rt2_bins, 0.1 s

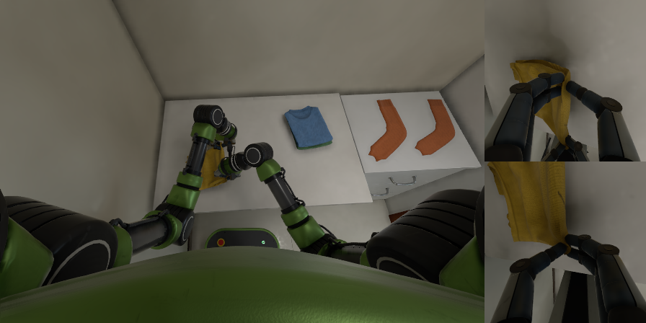R 378 64 872, 8 22 -97, 18 -96 -20, 0, tips 0 -6 141, 12 8 144, -12 8 145. L 515 89 873, 6 23 -97, 10 -97 -22, 1, tips 0 9 141, 12 -10 145, -12 -10 145. Base. Camera 92 0 1657, 40 0 -91, 0 -100 0

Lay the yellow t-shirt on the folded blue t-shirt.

0 128 130 136 129 126 128 255 128 128 128 128 128 128 128 128 128 127 130 136 126 127 127 255 128 128 128 128 128 128 128 128 128 128 128 128
